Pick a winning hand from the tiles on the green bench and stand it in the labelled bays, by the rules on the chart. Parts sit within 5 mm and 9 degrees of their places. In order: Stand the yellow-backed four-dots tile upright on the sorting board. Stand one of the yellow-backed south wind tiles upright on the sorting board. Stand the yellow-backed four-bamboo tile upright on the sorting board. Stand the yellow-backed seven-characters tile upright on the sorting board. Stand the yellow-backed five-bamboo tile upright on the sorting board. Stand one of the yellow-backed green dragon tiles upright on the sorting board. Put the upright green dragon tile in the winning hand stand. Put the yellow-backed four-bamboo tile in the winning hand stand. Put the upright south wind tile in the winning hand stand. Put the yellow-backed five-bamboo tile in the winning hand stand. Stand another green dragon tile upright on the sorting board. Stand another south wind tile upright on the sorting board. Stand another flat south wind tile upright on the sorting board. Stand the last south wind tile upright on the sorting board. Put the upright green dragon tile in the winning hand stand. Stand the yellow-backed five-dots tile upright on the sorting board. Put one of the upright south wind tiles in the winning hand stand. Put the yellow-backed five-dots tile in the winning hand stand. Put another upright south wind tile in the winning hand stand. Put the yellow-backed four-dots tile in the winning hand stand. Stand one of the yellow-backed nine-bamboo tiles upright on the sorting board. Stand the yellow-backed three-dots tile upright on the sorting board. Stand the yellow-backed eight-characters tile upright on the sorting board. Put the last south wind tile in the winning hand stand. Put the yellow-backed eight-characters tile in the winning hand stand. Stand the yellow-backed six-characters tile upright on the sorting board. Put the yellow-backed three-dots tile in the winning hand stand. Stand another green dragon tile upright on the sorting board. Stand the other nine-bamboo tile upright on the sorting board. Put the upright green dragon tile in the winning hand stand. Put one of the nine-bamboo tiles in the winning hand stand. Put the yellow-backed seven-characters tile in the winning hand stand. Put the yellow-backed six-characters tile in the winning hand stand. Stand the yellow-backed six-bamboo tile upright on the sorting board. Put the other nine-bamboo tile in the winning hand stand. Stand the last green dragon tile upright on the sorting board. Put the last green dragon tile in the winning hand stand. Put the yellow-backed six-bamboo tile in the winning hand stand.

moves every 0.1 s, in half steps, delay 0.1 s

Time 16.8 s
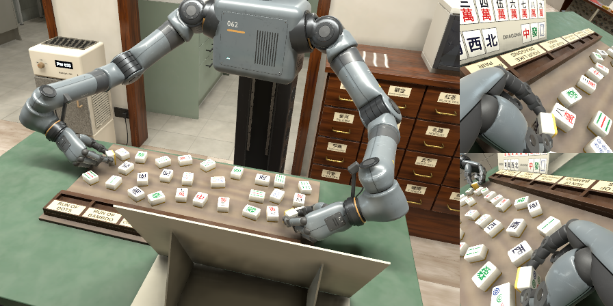C532 R419657487571558539535519408014t516524624i525564625m506545564r486543556e420618566 L548656427456558568575482564014t517474624i525434625m506455563r486457556e613617494

R500498500t500499500i500502500 Li500498500
R500496500t500498500i500503500 L500496500t500503500i500497500
R500486500t501492500i501509500m500499504r500499504 L500486500495502497500t500508500i501492500m500501504r500501504
R502478502t501494500m500500506r500497506 L498476502488506492500m500502507r500503506
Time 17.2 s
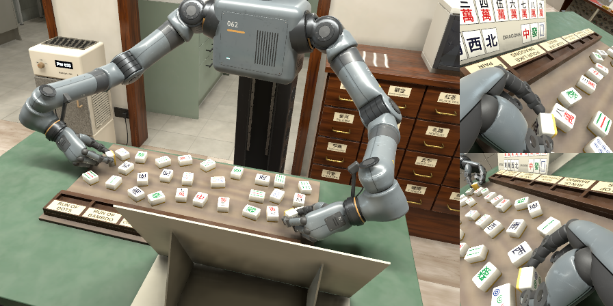C532 R419656487571558539535519408018t516522624i525568625m506545564r486543556e420617566 L548655427456558568575482563018t517477624i526431625m506455563r486457556e613617494

R504474501m500500506r500497507 L491470506481508490500t500505500m500502508r500502507
R506474501498498502500m500500506r500499506 L481470508475510487500m500500506r500501506
R512482499497498505500m500500505r500500505 L474478512470512486500m500499505r500500504
R516494501497500505500 L464488514468512486500r500500503
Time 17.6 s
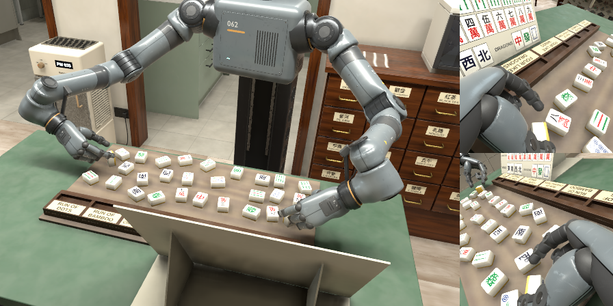C532 R420650487570560539535518408026t517517624i526575625m506544572r487540564e419617567 L545649427466572560578486561026t517483624i526424625m506457572r487460564e616615494

R521498502497498505500m500500502 L457494518468512486500
R527498500497498507500 L449496521470512486500m500500501
R533498499495498507500 L440496525469512488500
R535500501493498508500 L433496529467512489500
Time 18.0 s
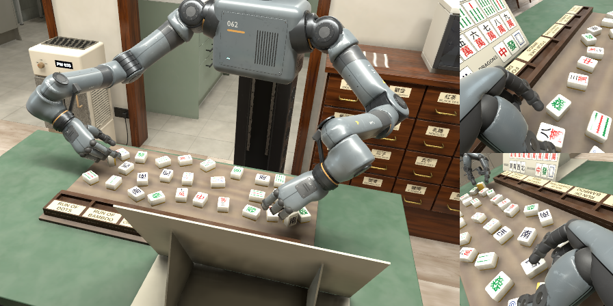C532 R425650487567564538535518408027t517516624i526575625m506544574r487540566e420619571 L536649431480588544582491556027t517483624i526424625m506456575r487460566e618614495

R539498500493498508500 L425496533469512490500
R543498501494498510500 L417496534469512490500
R547498500494498510500 L414498535467512491500
R547498500494498510500 L412498538466512493500
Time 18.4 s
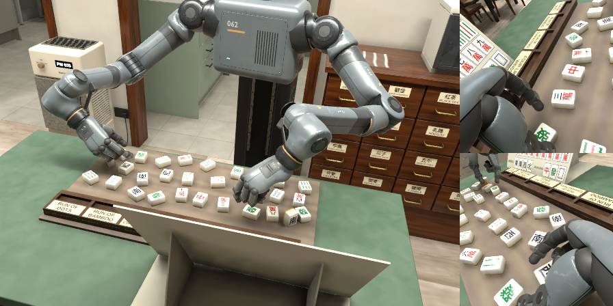C532 R434650487561570536536516408027t517516624i526575625m506544574r487540567e421622575 L519648437491597522587497550026t517483624i526424625m506456575r487460566e614616494

R547498500494498510500 L412496538466512493500
R545496498494498510500 L414498537468512493500
R543498501494496510500 L417500534466512495500
R541498499493496508500 L423500533466512495500
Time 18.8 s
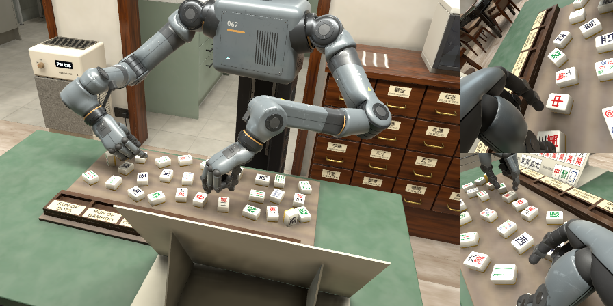C532 R444649487555576534536514408027t517516624i526575625m506544574r487540567e422624579 L499648444498600497591503542026t517483624i526424625m506456575r487460566e605619491

R537498500495498505500 L433498531467512497500
R533500501497500507500 L440500527467512497500
R529502500497498505500 L450504523467512497500
R522506499495498505500 L458510522467512497500
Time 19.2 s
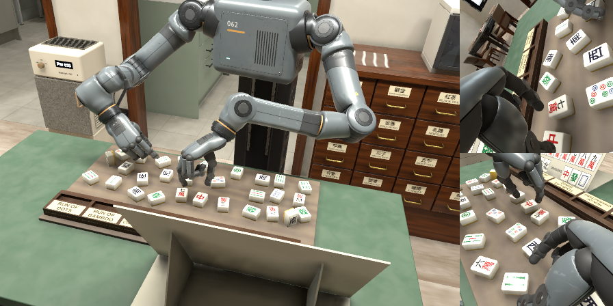C532 R452650487551580532537513408027t517516624i526575625m506544574r487540567e423625580 L485648450500596472595510531026t517483624i526424625m506456575r487460566e595622489

R518516500 L467516517465514499500
R516522501498500502500 L475520516467512501500
R510518500 L485518514472510502500
R506510501 L492512508478508501500
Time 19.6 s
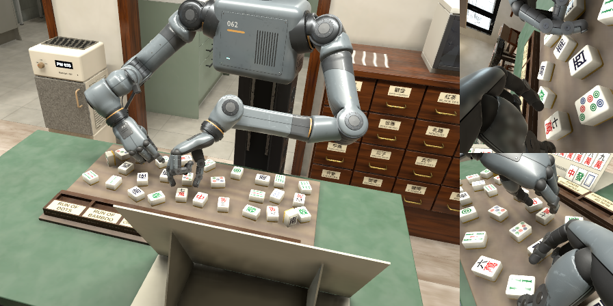C532 R456653487548582531537512408027t517516624i526575625m506544574r487540567e424627581 L478651453497586449597515519026t517483624i526424625m506456575r487460566e591626491

L497506503488506501500
hold
hold
L500500500
R500502500t500503500i500497500 L500502500t500497500i500504500
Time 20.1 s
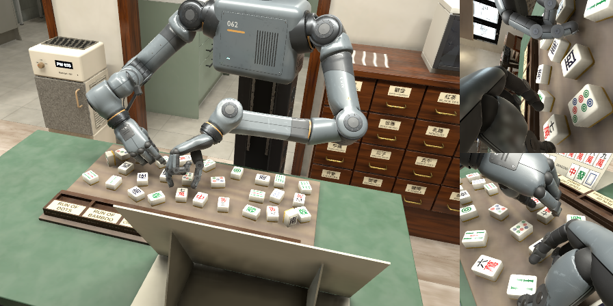C532 R456654487548582531537512408027t517516624i526575625m506544574r487540567e425627582 L477652454495582443597517515026t517483624i526424625m506456575r487460566e592627493

R498514500498498500500t500509500i499491500 L500512500500498500500t500491500i499509500
R498526500496498499500t500506500i500494500 L500524500t500497500i500504500
R498526500t500505499i499495499r500500499 L500524500t500494499i500506499m500500499r500500499
R498520502t500501500i500497500r500500501 L498518500t500499500i500504500m500500501r500500501
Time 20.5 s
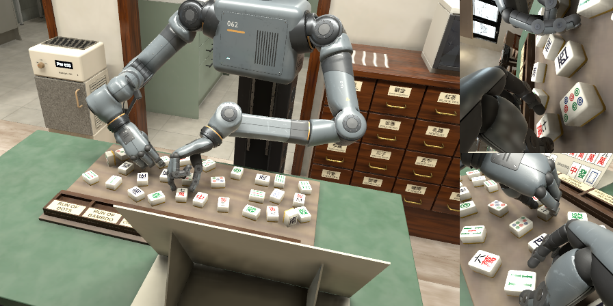C532 R456658487549582529538510408017t517523624i525568625m506544574r487540566e425628582 L477655453495582443597517516018t517478624i526431625m506456575r487460566e591628494

R500512502t500503500i500496500 Lt500496500i500505500m500500501
Rr500500501 Lr500500501
Rt500501500i500499500 L500500500t500499500
Rt500504499i499495498r500500499 Lt500495499i499506498m500500498r500500499
Rt500509498i499490497m500500497r500500497 Lt501490498i499511497m500501497r500500497
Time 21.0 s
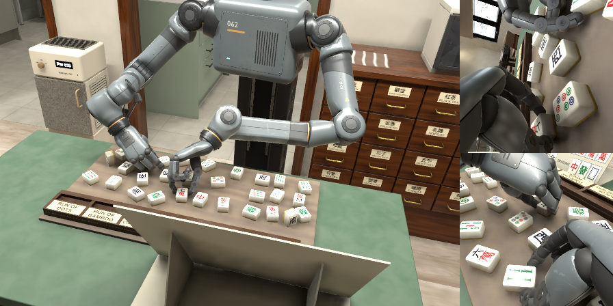C532 R456660487548582529538510408014t517524624i525566625m506544574r487540567e426629583 L477657453495582443597517516014t517476624i525434625m506456575r487460567e591629495

R500498500t501513497i499487496 Lt501487497i499513496
R500486500497502505500m500500497r500500497 L500486500502498500500m500500497r500500497
R502472502492504512500t502513497m500500497r500500497 L500472498508498498500t502486497i499513496m500500497r500500497
R503466503488508519500t503513497m500500497r500500497 L500466498516498499500m500500497r500500497
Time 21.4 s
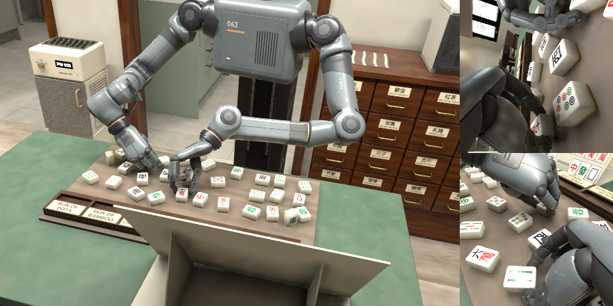C532 R456659487547583528538510408012t516525623i525564624m506544571r487540564e426628583 L477656453496582443597516516012t516475623i525436625m506457572r487460564e591629495

R503466503483512526500m500500497r500500497 L501468496525496501500t503487497m500500497r500500497
R502478502482514529500 L499478496533494501500m500500497r500500497
R502490502484514528500i499488496m500500497r500500497 L499492496537492500500
R502498500484512530500 L499498494537492500500m500500497r500499497
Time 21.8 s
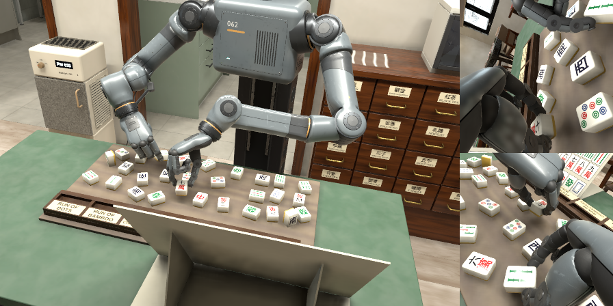C532 R456652487533593515528505404012t516526623i525564625m506544568r487540561e425627589 L477650453497591459597513522012t516475623i525436625m506457568r487459560e589625491

R500498500484512530500 L499498494537492500500
R502498498486514530500m500500497r500501498 L499498494537494502500e489484486
R502498498486514530500 L499500496535494503500m500499498r500499499
R501498496486512532500 L499500496535492503500
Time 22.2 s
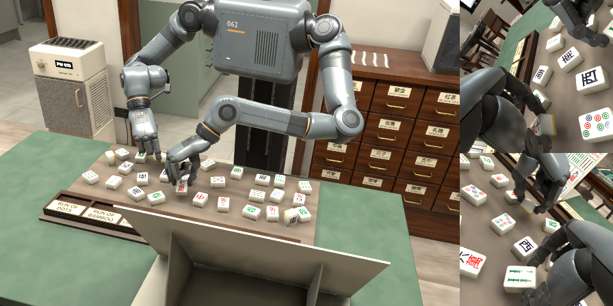C532 R455652486512599501518499402012t516526623i525564624m506544565r487540558e425628594 L476650453498599486595506530012t516475623i525436625m506457566r487459557e586622488

R499500496488512531500m500501499r500502499 L499500496537492502500
R497500495488514531500 L499500494538494504500
R499500494489514533500 L497502497536494505500
R501500494489512533500 L499502496536492505500
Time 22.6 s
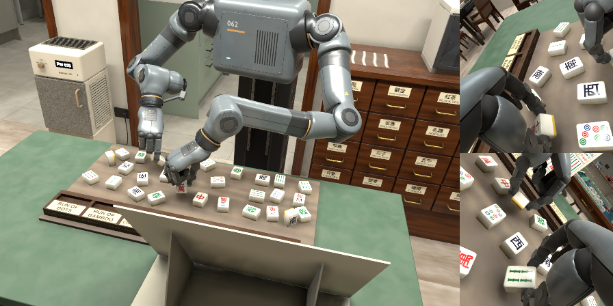C532 R454652485488599492509493401012t516526623i525564624m506545563r486542556e428630594 L476651453495599514593499536012t516475623i525436625m506456564r486458557e583621486

R498500492491512533500 L499502496536492506500
R498500492493514534500 L499502496536492506500
R501500494493514534500 L499504496536492506500
R501502494493512534500 L500504498536494506500
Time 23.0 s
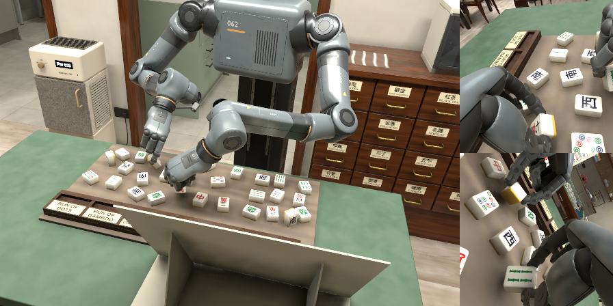C532 R453652483462592487501487401012t516526623i525564624m506545563r486543556e431632590 L475651453490591541591492540012t516475623i525436625m506456564r486458557e580621486

R501502496495512534500 L500504498536494506500
R501502496495514534500 L502504498534492507500
R501504496495514534500 L502506498535492509500
R503506495497512533500 L502508498532494507500t504487497m500499499
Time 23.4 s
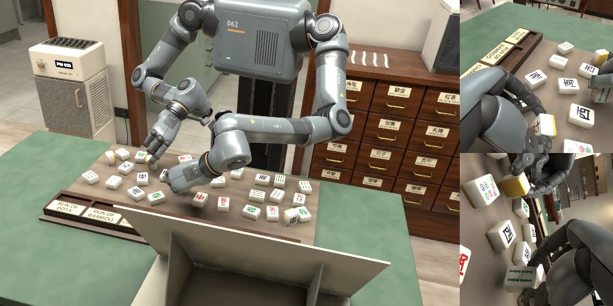C532 R452652482439578488496482402012t516526623i525564624m506545563r486543556e434635584 L475652454483575563590486542012t516475623i525436625m506456564r486458557e577622487

R503508497499512531500t504513497 L500508498528494506500
R503506497498512527500 L500506498519496504500
R502504498499508523500 L502504500511498504500
R502508500501504512500 L500506500
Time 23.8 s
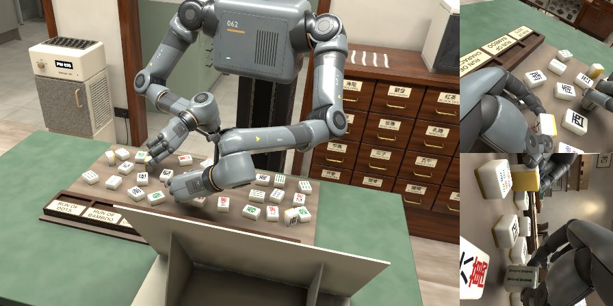C532 R452652481421561493491478403013t517525623i525564624m506545563r486543556e437637578 L475653454476560577589481542013t517475623i525436625m506455563r486458557e574623488

R500512502501502504500 L500512502
R500512500 L500512502
R500508500 L500510500
R500506500
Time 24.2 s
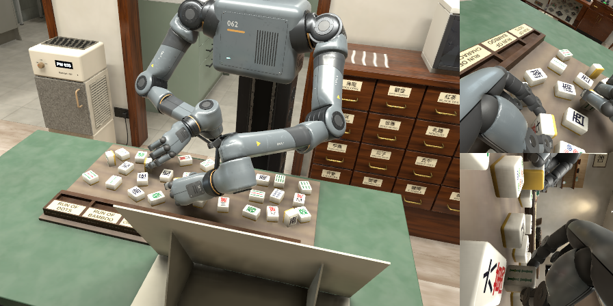C532 R452654481418556495490477403012t517526623i525564624m506545563r486543556e438637576 L475655454475558578589482542013t517475623i525436625m506455563r486458557e574623488

hold
hold
R500508500t502506499i499494499 L500502500t501493499i499507498
Rt501500500i500499500 Lt499500500i500501500
R498506500t500499500i500501500 Lt500501500i500499500
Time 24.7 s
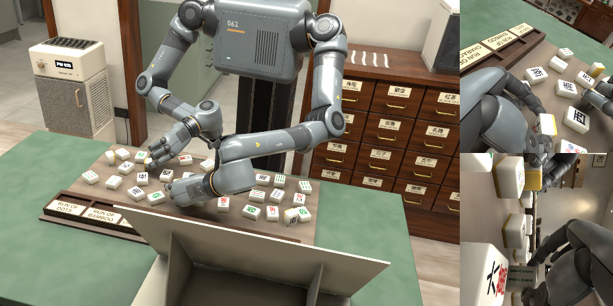C532 R453654481417556495490477403013t516526623i525565625m506545563r486543556e438637576 L475655454475558578589482542013t517475624i525436625m506455563r486458557e573623489

Rt501498500i500501500 L500500498t500501500i500498500
Rt500498500i500502500 Lt500502500i500498500
R500496500t500497500i500503500 L500496500t500503500i500497500
R500486502500496500500t501493500i501508500m500499504r500499504 L502482502498494498500t500508500i501491500m500501504r500501504
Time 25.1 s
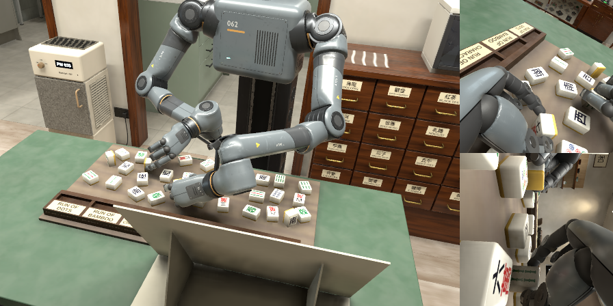C532 R452655481418557495490478403016t516523623i525567625m506545563r486543556e438637577 L475655454475558578589482542017t517477624i525433625m506455563r486458557e573623489

R502478502500492500500t501494500i501508500m500498507r500499505 L506468501493488497500t500506500m500502507r500501505
R513474505500484498500m500499508r500499505 L521460495489480496500t500503500m500501508r500501505
R526474509500476498500m500500507r500499505e475484516 L543462489487474495500m500500507r500501505
R539484512500470498500m500500505r500499505 L565474480485470495500m500500505r500501505
